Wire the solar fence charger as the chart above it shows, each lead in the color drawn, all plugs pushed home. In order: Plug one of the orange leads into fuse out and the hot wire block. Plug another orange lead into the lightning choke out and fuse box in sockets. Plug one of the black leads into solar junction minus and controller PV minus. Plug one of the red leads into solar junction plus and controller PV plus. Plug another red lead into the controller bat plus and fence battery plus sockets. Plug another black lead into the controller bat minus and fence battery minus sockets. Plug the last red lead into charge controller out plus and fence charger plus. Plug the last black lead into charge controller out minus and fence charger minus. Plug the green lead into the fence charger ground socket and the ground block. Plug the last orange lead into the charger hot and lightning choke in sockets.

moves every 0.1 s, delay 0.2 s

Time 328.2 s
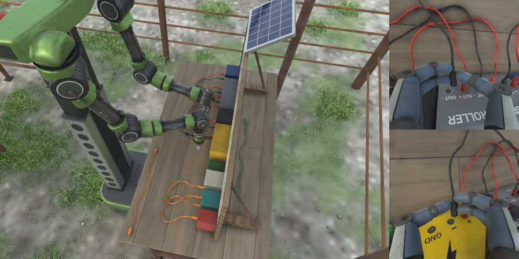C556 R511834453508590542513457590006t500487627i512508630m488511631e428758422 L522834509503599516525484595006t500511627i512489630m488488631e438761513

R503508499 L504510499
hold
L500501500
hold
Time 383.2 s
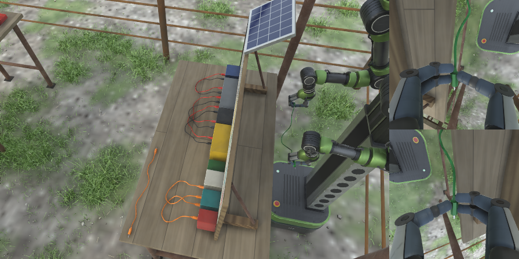C556 R646819503467594501408467520006t500488627i512510630m488511630e734752497 L628819410469594511593533483005t500513627i512491630m488490631e710752379

hold
hold
R499501500 L499501500
hold
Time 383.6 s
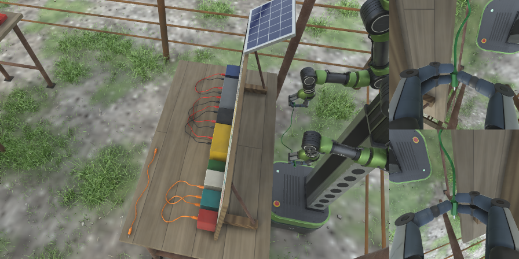C556 R646819503467594501408467520006t500488627i512510630m488511630e734752498 L628819410469594511593533483005t500513627i512491630m488490631e710752379

L499501500
hold
hold
B500498499
B499492496
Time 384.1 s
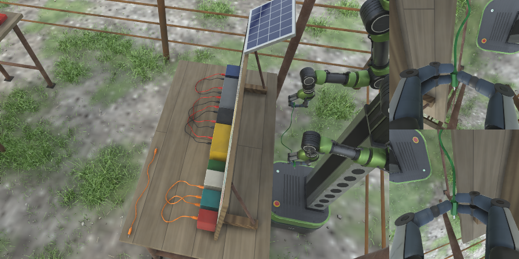C556 R646819503467594501408467520006t500488627i512510630m488511630e733752498 L628819410469594511593533483005t500513627i512491630m488490631e710752379

B497483491
B496473486
B494464481
B493457477
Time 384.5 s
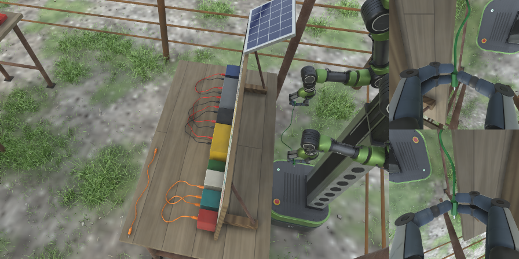C556 R649819509467594503408467522006t500488627i512510630m488511630e737752503 L629819416469594513593533481005t500513627i512491630m488490631e710752385

B492450473
B490445470
B489440468
B489437466
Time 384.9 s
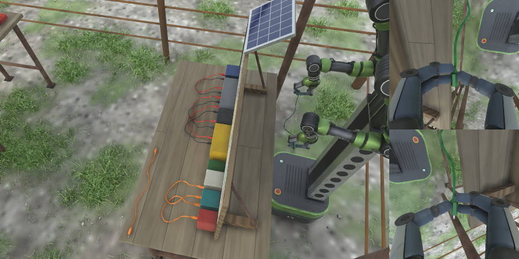C556 R663819533467594505410467530006t500488627i512510630m488511630e749752519 L635819443470594515591533473005t500513627i512491630m488490631e714752404

B489435465
B489435464
B489435464
B489436465
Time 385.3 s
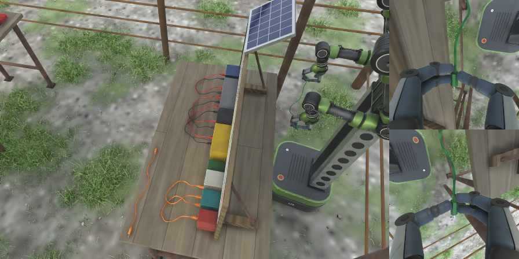C556 R686819566468594508414467540006t500488627i512510630m488511630e768752539 L647819479472594518587533463005t500513627i512491630m488490631e720752428

B489439467
B490444470
R500499498 B492449473
B493456476
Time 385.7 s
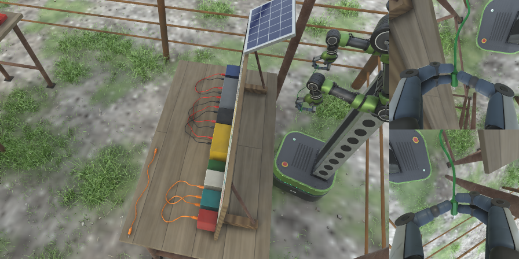C556 R707819591468594511419467548006t500488627i512510630m488511630e787752557 L661819508474594520583533455005t500513627i512491630m488490631e728752451

B494463480
B495472484
B497480489
B499490494
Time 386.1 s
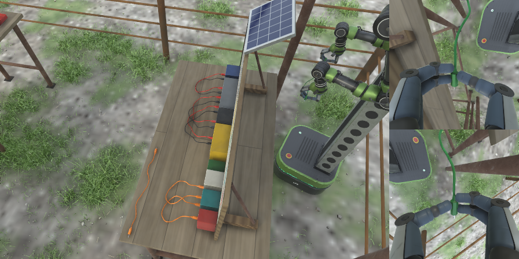C556 R720819603469594513421467552006t500488627i512510630m488511630e800752567 L669819523475594522580533450005t500513627i512491630m488490631e735752465

hold
hold
hold
hold
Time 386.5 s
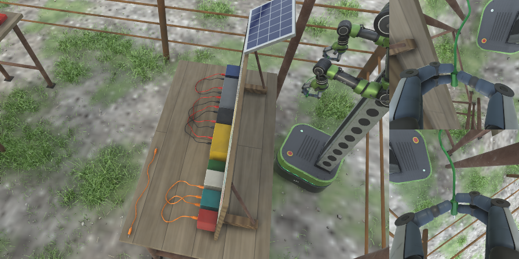C556 R722819605469594514422467553006t500488627i512510630m488511630e802752568 L670819525475594522580533450005t500513627i512491630m488490631e736752467

hold
hold
hold
hold
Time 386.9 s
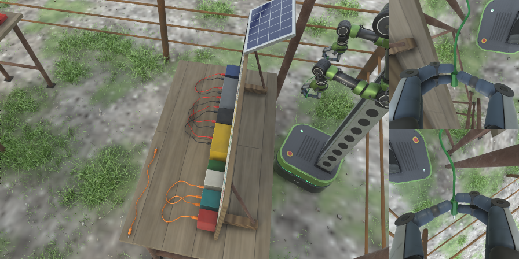C556 R722819605469594514422467553006t500488627i512510630m488511630e801752568 L671819525475594522580533450005t500513627i512491630m488490631e736752466

B500497504
B500493509
B499488514
B499483519
